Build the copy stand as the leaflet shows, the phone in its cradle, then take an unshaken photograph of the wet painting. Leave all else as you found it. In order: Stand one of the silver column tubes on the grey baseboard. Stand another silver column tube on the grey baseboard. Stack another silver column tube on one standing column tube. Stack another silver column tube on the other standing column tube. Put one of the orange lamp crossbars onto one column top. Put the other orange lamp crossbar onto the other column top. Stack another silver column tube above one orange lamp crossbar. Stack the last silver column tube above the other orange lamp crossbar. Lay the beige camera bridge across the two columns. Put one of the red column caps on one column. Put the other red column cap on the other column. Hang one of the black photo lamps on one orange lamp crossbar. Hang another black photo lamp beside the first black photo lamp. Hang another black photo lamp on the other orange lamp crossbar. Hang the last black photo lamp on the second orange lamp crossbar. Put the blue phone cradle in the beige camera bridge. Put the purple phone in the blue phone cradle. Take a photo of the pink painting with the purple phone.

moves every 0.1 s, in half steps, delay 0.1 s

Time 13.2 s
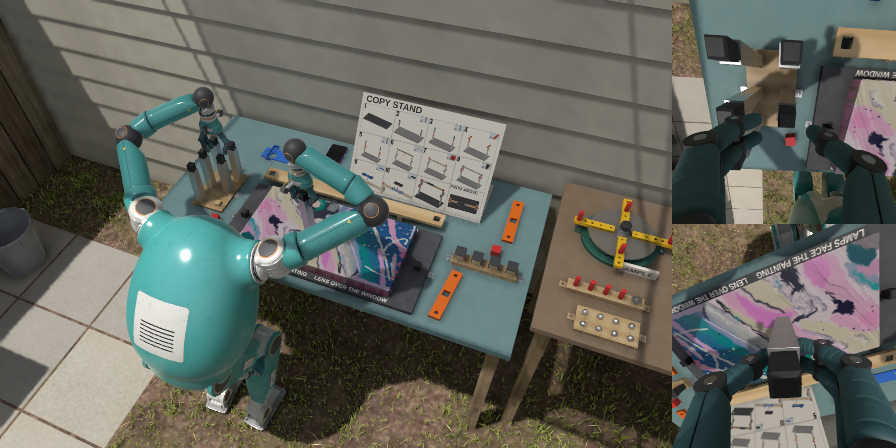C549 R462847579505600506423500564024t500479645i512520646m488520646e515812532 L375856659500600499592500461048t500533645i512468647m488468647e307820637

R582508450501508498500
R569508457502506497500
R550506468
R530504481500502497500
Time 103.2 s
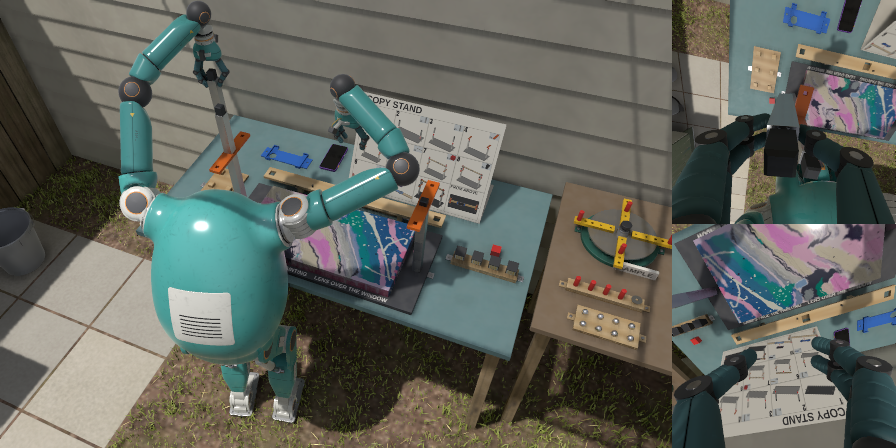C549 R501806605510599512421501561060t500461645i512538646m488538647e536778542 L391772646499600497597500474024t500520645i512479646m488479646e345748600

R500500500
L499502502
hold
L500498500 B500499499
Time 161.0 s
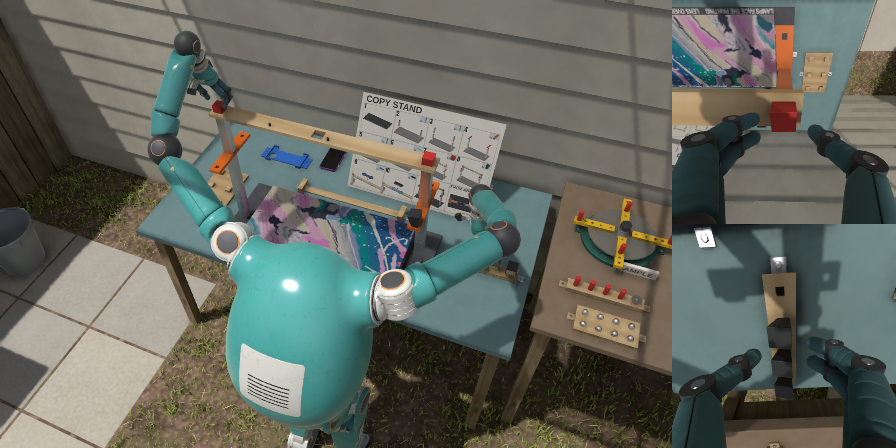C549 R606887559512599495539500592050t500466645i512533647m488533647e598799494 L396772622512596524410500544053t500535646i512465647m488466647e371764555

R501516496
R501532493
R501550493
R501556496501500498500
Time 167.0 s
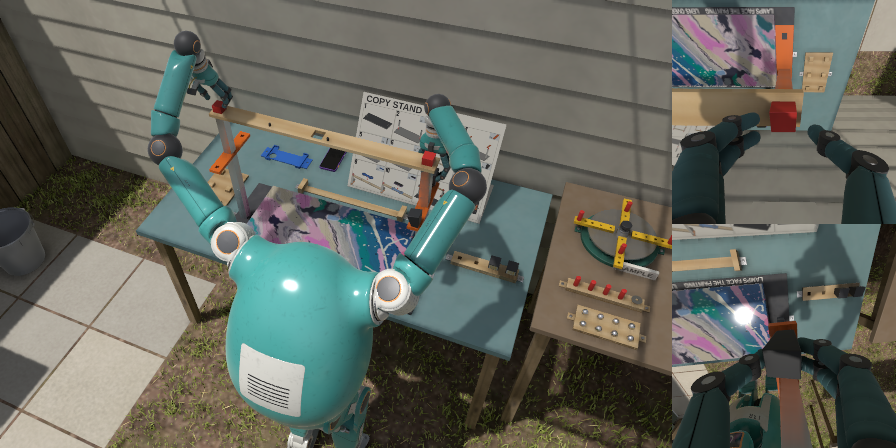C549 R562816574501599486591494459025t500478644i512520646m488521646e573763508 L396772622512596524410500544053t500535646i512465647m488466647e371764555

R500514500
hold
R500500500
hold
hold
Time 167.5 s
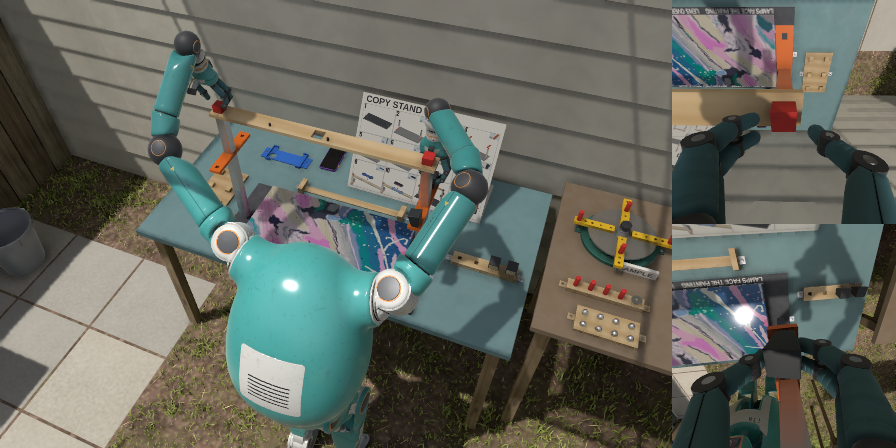C549 R562819574500599486591494459025t500478644i512520646m488521646e574765508 L396772622512596524410500544053t500535646i512465647m488466647e371764555

R500502500
R500504500
R500504500
hold
hold
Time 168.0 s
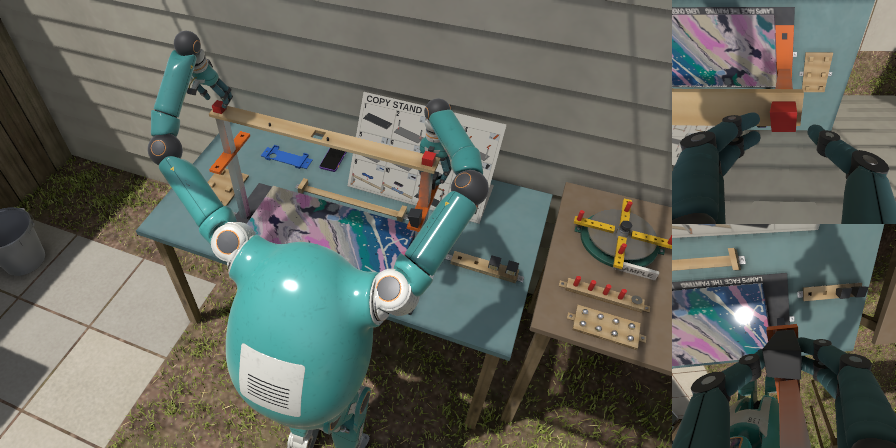C549 R563819574500599486591494459025t500478644i512520646m488521646e575765508 L396772622512596524410500544053t500535646i512465647m488466647e371764555

Rt500513496i500488497m500489497
Rt500499500i500499500m500499500
Rt500499500i500501500m500501500
Rt500498500i500503500m500503500
Rt500497500i500504500m500504500
Rt500492500i500510500m500509500
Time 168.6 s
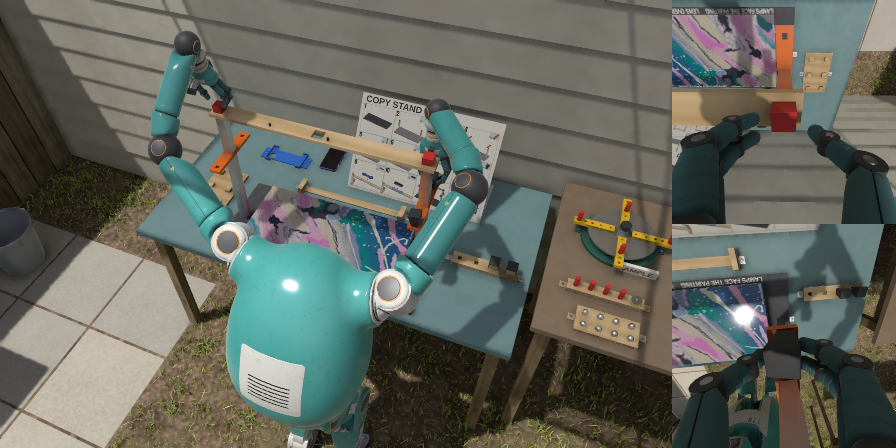C549 R563819574500599486591494459031t500475645i512523647m488523646e575765508 L396772622512596524410500544053t500535646i512465647m488466647e371764555

Rt500491501i500510500m500509500
hold
hold
Rt500499500
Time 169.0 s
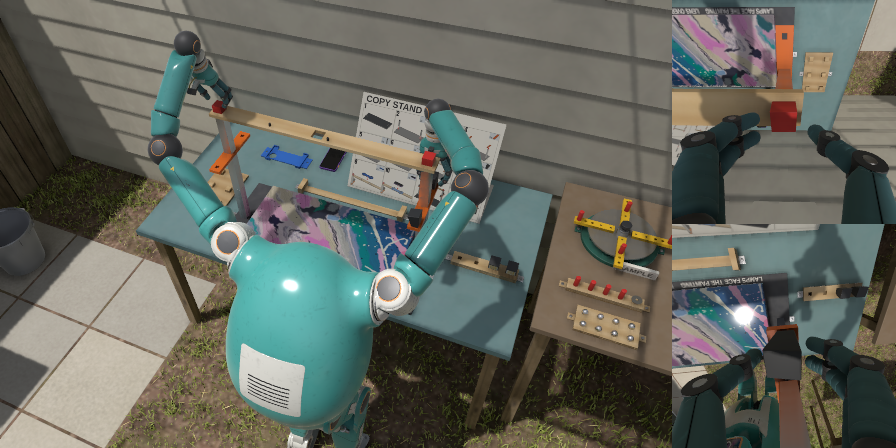C549 R562819574500599486591494459048t500467646i512532647m488532647e575765508 L396772622512596524410500544053t500535646i512465647m488466647e371764555

hold
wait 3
R500486500
R500464500
R515448497502488504500
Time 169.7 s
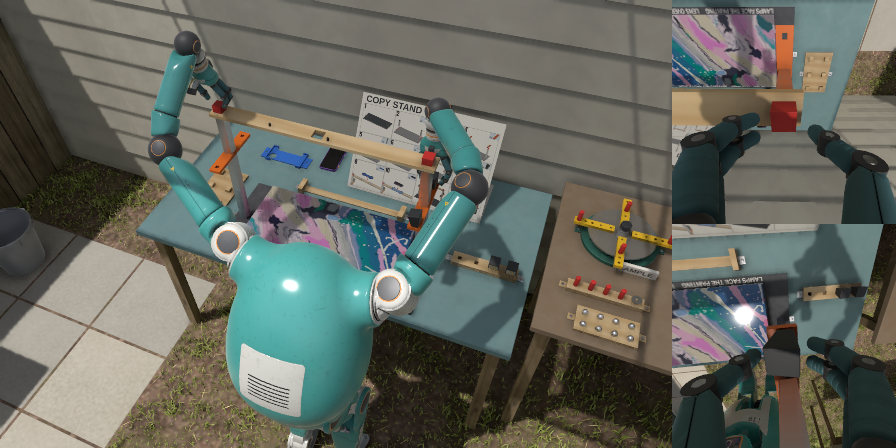C549 R563817574500599486591494459050t500466646i512533647m488533647e575765508 L396772622512596524410500544053t500535646i512465647m488466647e371764555

R544440489505470509500
R564452484505458509500e516492477
R563476481505456504500
R560504478503456500500
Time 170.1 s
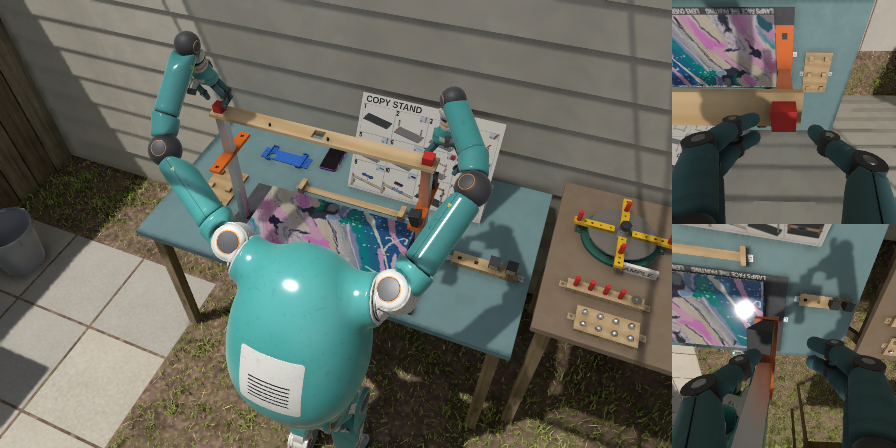C549 R572807572498599489598500480050t500466646i512533647m488533647e576762505 L396772622512596524410500544053t500535646i512465647m488466647e371764555

R560526476503452500500
R562548473503446500500
R562570470503442500500
R557586473501444498500e544532461
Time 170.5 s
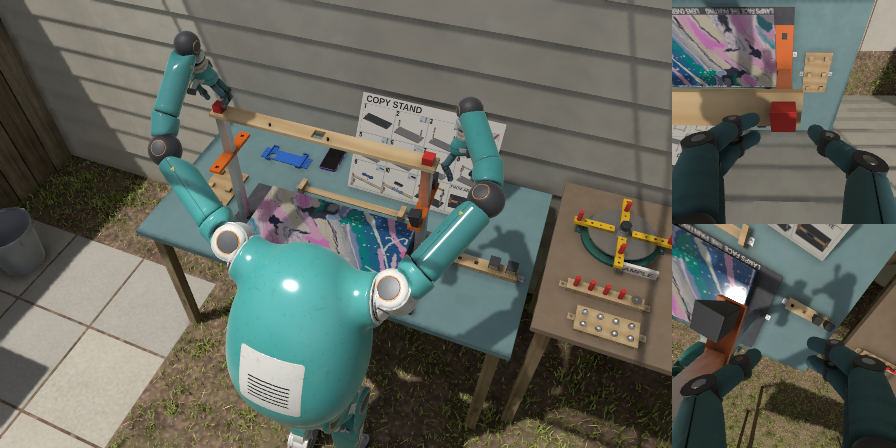C549 R585814566502600491598500517050t500466646i512533647m488533647e584766499 L396772622512596524410500544053t500535646i512465647m488466647e371764555

R550594475500448497500e537534468
R543596478498452499500e532534469
R542598479498454499500
R542598482498458499500
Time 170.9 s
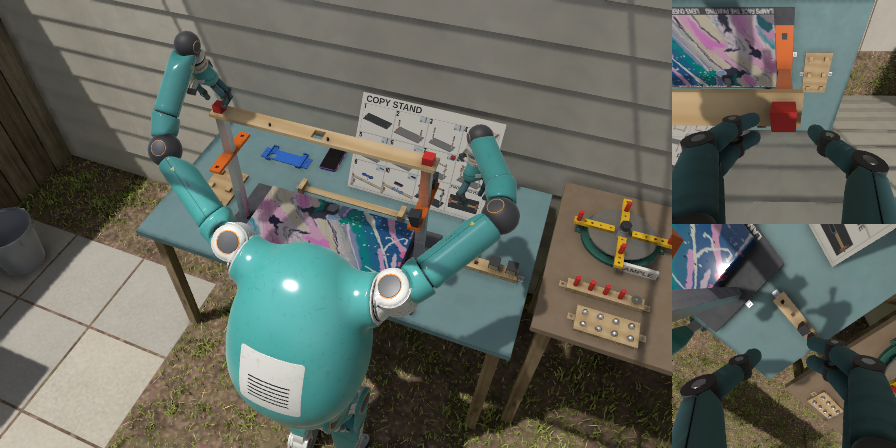C549 R596834561505600492585500553050t500466646i512533647m488533647e592773491 L396772622512596524410500544053t500535646i512465647m488466647e371765555

R542600482498462499500
R541600484498464499500
R542598485500466497500e515534491
R544598486500468497500e511532496
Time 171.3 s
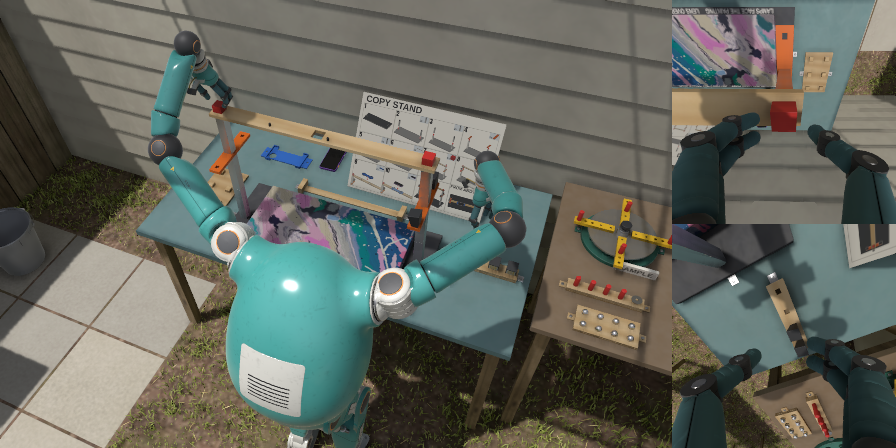C549 R604855557508599493567500575050t500466646i512533647m488533647e597782488 L396772622512596524410500544053t500535646i512465647m488466647e371764555

R547596486500470497500
R548598487498472499500
R547590489500474497500
R541578489501478498500
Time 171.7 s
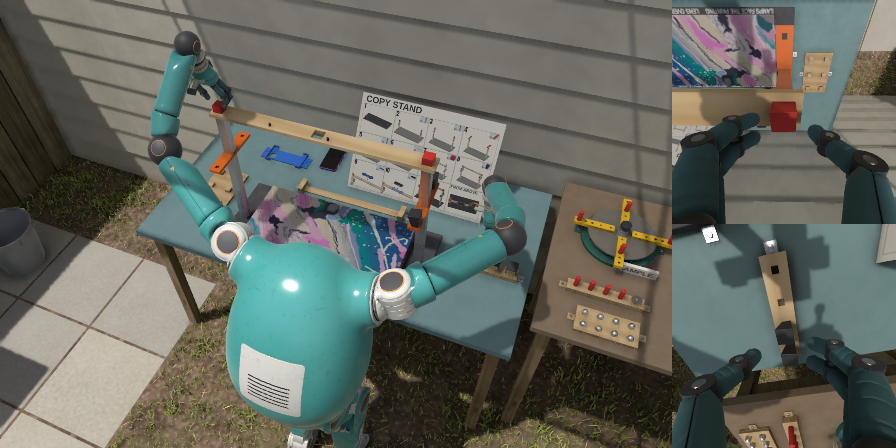C549 R615876555511599494549500587050t500466646i512533647m488533647e599791488 L396772622512596524410500544053t500535646i512465647m488466647e371764555

R532556492501484498500
R518534496
R506514499500496500500
hold
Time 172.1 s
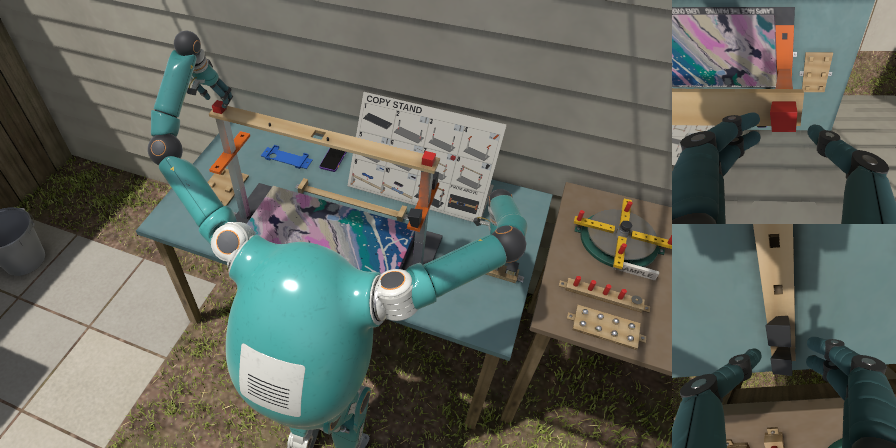C549 R620887553512599495540499592050t500466646i512533647m488533647e600798489 L396772622512596524410500544053t500535646i512465647m488466647e371764555

R500498500500500500500
hold
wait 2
R498518496
R498536493e499510504
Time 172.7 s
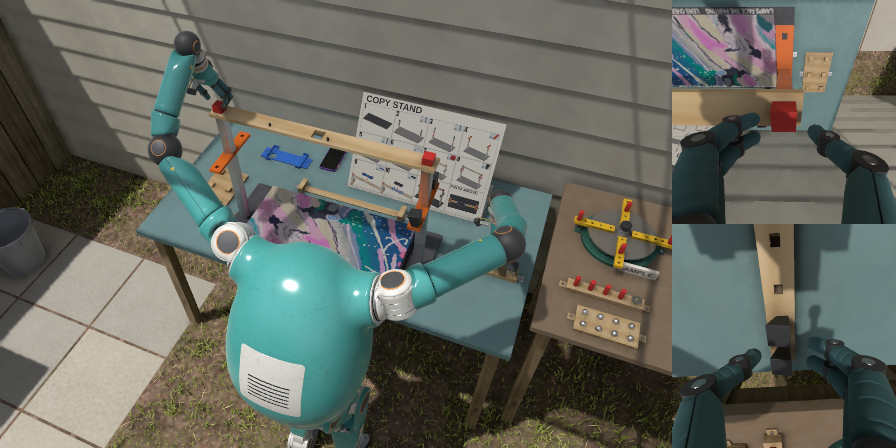C549 R620887553512599495539499592050t500466646i512533647m488533647e600798489 L396772622512596524410500544053t500535646i512465647m488466647e371764555

R498552493e497518510
R498556496
R500552497
R500540500
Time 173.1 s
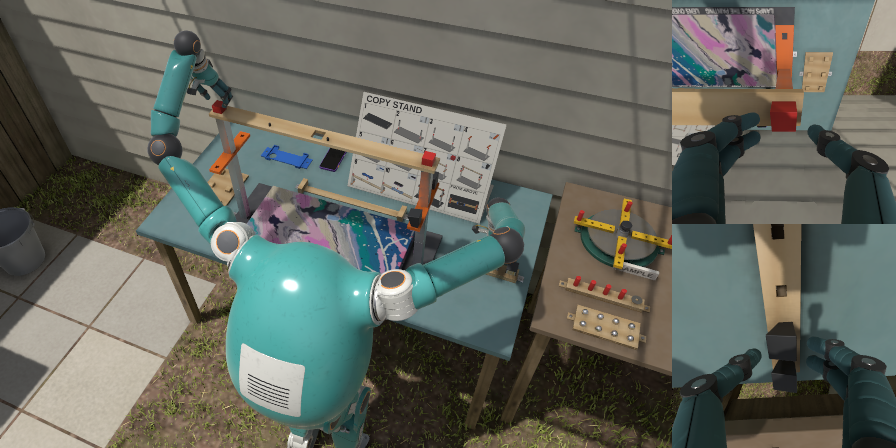C549 R620897552512599495540500592050t500466646i512533647m488533647e600802490 L396772622512596524410500544053t500535646i512465647m488466647e371764555

R502518501
R500506500
hold
hold
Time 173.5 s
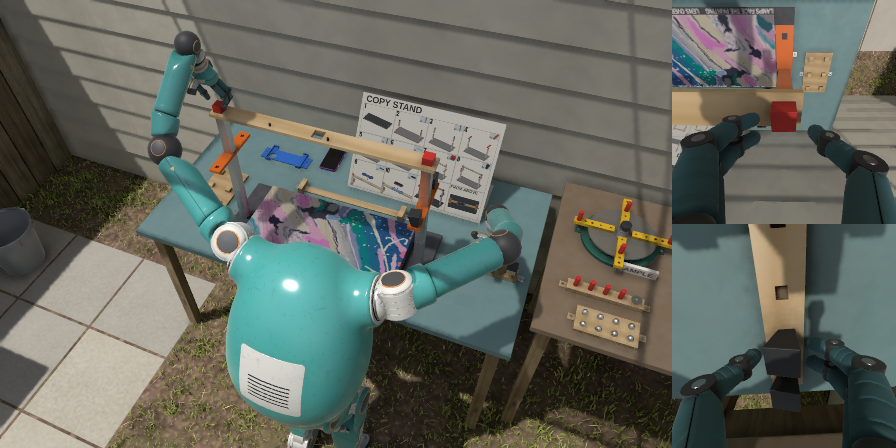C549 R620902552512599495540499592050t500466646i512533647m488533647e600805492 L396772622512596524410500544053t500535646i512465647m488466647e371764555

Rt500505500i500495500m500495500 Lt500499500i500502500m500501500
hold
Rt500505500i500495500m500495500
Rt500505500i500494500m500495500
Rt500505500i500494500m500495500
